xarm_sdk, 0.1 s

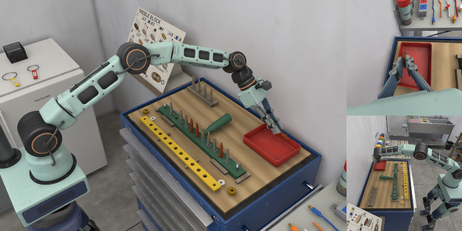R 742 -309 92, 22 -60 -77, -94 -34 -1, 11. Base. Camera -55 -866 905, 43 65 -63, 81 -58 -6
arm.set_servo_cartesian([742.4, -308.9, 92.2, -179.4, -39.8, -70.8])
arm.set_gripper_position(65)
base.move(0.0, 0.0, 0.0)

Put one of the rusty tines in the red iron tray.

arm.set_servo_cartesian([742.0, -308.0, 74.2, -179.4, -39.8, -70.8])
arm.set_gripper_position(0)
base.move(0.0, 0.2, 0.0)
